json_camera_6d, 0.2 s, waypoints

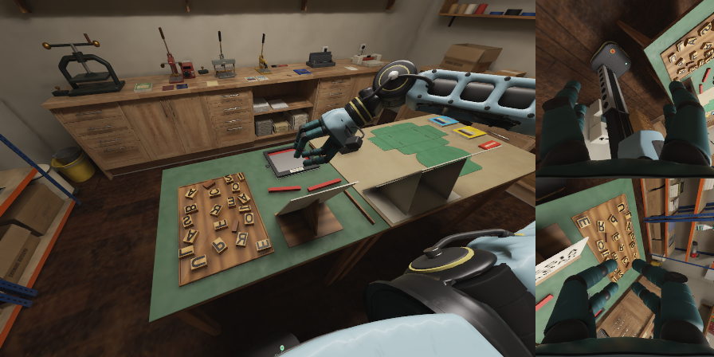R 89 -64 454, -69 51 51, -72 -52 -46, 18, tips 19 -17 131, 19 17 131, -19 17 131, -19 -17 131. L -474 279 149, 35 54 76, 28 -84 47, 112, tips 19 66 131, 19 -66 131, -19 -66 131, -19 66 131. Base. Camera 654, 0 -72 -70
{"right": {"position": [0.089, -0.064, 0.454], "rotation": [-0.032, 0.685, -0.728, -0.721, -0.520, -0.458], "gripper": 0.018, "thumb": [0.019, -0.017, 0.131], "index": [0.019, 0.017, 0.131], "middle": [-0.019, 0.017, 0.131], "ring": [-0.019, -0.017, 0.131]}, "left": {"position": [-0.474, 0.279, 0.149], "rotation": [-0.893, -0.045, 0.448, 0.278, -0.837, 0.470], "gripper": 0.112, "thumb": [0.019, 0.066, 0.131], "index": [0.019, -0.066, 0.131], "middle": [-0.019, -0.066, 0.131], "ring": [-0.019, 0.066, 0.131]}, "base": [0.000, 0.000, 0.000]}

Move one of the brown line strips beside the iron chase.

{"right": {"position": [0.087, -0.111, 0.518], "rotation": [-0.444, 0.456, -0.771, -0.349, -0.881, -0.320], "gripper": 0.017, "thumb": [0.019, -0.017, 0.131], "index": [0.019, 0.017, 0.131], "middle": [-0.019, 0.017, 0.131], "ring": [-0.019, -0.017, 0.131]}, "left": {"position": [-0.473, 0.279, 0.149], "rotation": [-0.890, -0.051, 0.454, 0.286, -0.837, 0.467], "gripper": 0.112, "thumb": [0.019, 0.066, 0.131], "index": [0.019, -0.066, 0.131], "middle": [-0.019, -0.066, 0.131], "ring": [-0.019, 0.066, 0.131]}, "base": [0.000, 0.000, 0.000]}
